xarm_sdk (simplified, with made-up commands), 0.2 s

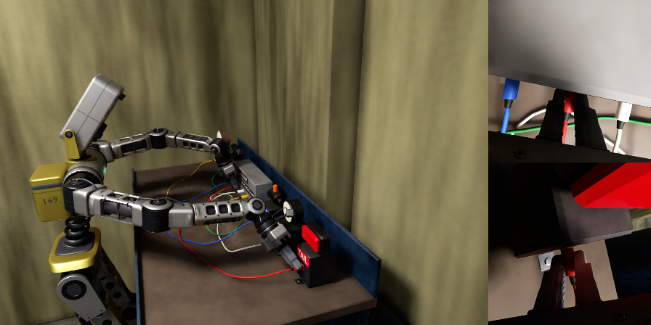R 643 -550 56, 39 -63 -67, -1 -73 68, 12. L 643 107 58, 34 0 -94, -1 -100 0, 12. Base. Camera 254 -1379 699, 27 91 -33, 95 -29 -4
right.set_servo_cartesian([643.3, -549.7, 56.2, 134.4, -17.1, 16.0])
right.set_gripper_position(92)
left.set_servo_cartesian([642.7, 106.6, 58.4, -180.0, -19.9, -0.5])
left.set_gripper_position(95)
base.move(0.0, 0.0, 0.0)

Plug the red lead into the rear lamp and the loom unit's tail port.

right.set_servo_cartesian([659.3, -545.8, 57.1, 134.0, -18.2, 17.4])
right.set_gripper_position(0)
left.set_servo_cartesian([660.6, 109.2, 58.3, -180.1, -22.3, -0.3])
left.set_gripper_position(1)
base.move(-0.2, 0.0, 0.0)
